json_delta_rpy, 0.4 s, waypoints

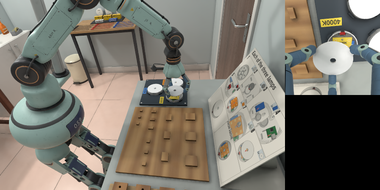R 514 163 75, 0 -1 -100, 55 83 -1, 75, tips 0 -44 146, 39 23 146, -41 23 146. Base. Camera 584 -547 617, -25 75 -61, 97 20 -14

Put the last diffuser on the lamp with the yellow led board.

{"arm": {"position": {"x": -4.9, "y": 23.5, "z": -32.0}, "rotation": {"roll": 0.4, "pitch": 0.1, "yaw": 0.2}, "grip": 0.42, "thumb": {"thumb_x": 0.0, "thumb_y": 11.6, "thumb_z": -2.0}, "index": {"index_x": -12.8, "index_y": -7.9, "index_z": -2.8}, "middle": {"middle_x": 14.3, "middle_y": -9.5, "middle_z": -3.0}}, "base": {"forward": -0.2, "left": 0.7, "turn_left": 0.0}}
